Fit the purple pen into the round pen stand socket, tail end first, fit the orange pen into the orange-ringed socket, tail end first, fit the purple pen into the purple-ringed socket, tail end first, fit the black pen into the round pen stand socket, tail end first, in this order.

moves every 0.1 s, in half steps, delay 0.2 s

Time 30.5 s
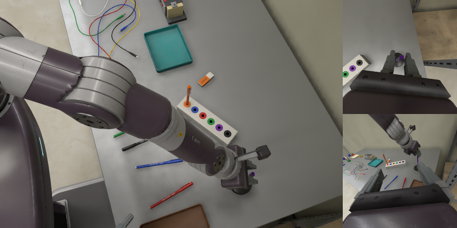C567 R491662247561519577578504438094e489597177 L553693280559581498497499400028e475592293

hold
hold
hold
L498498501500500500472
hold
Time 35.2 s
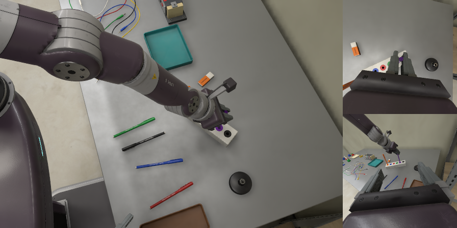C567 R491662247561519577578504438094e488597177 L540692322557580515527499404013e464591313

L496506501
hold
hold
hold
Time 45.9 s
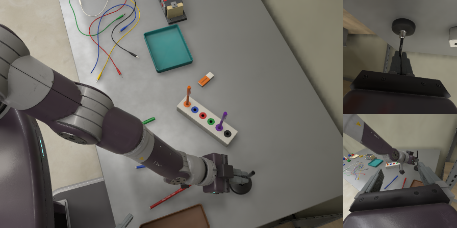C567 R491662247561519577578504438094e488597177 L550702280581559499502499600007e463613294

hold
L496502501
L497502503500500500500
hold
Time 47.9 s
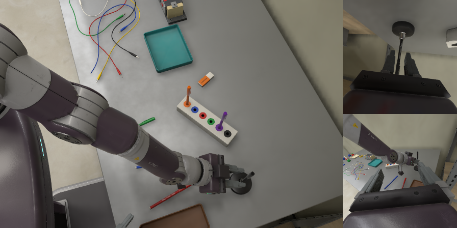C567 R491662247561518577578504438094e489597177 L546701280581559499502499600028e460613294

L452432500500500500516
L457426501
L463424502500500500510
L471430501
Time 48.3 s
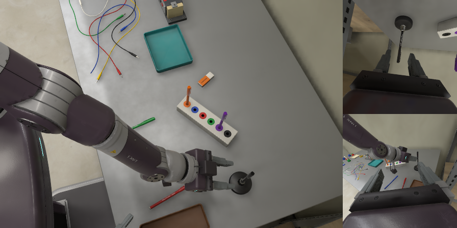C567 R491662247561518577578504438094e489597177 L537688280581559499502499600048e453600295

L480442501
L488456501
L494468502
L497482503
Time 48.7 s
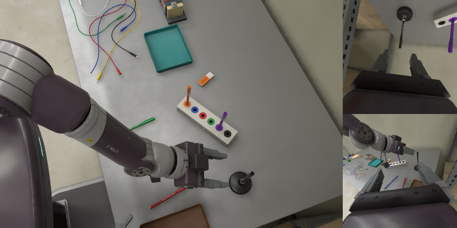C567 R491662247561518577578504438094e489597177 L531675280581558499502499600058e446586296

L497494503500500500503
hold
L498498501
hold
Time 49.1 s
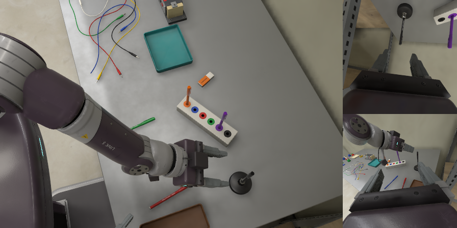C567 R491662246561518577578504438094e489597177 L531672280581559499502499600061e445583296

hold
hold
hold
hold
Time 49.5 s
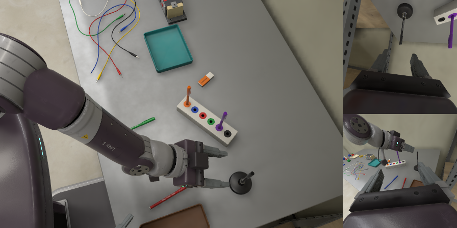C567 R491662246561519577578504438094e489597177 L531672280581559499502499600061e445583296

hold
hold
hold
hold
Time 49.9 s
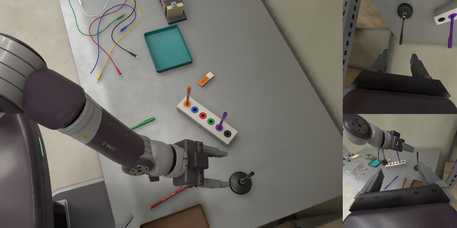C567 R491662246561519577578504438094e489597177 L531672280581559499502499600061e445583296

hold
hold
hold
hold
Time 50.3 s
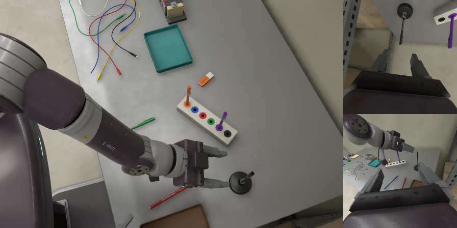C567 R491662246561519577578504438094e489597177 L531672280581559499502499600061e445583296

done
